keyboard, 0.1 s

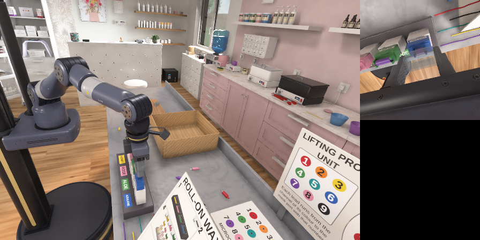R -109 455 491, 0 100 0, 35 0 -94, 49. Base. Camera 645, 3 47 88, 100 -7 0

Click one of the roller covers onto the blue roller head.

> f3 x12
